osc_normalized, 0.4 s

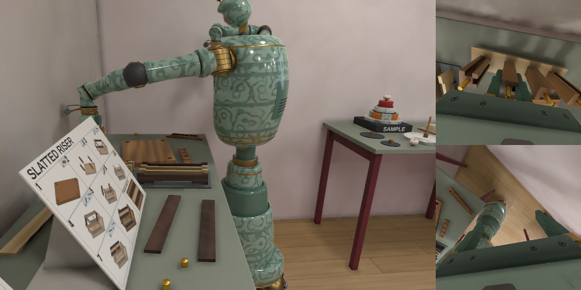R 362 -343 372, 0 -1 -100, -1 -100 1, 110. L 539 461 82, 0 0 -100, 51 -86 0, 27. Base. Camera -501 1325 485, 42 -85 -31, -89 -45 4

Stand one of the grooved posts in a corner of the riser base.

[0.000, 0.000, 0.000, 0.000, 0.000, 0.000, -1.00, -0.039, -0.025, 0.243, 0.000, -0.001, -0.066, 1.00, 0.000, 0.000, 0.000]
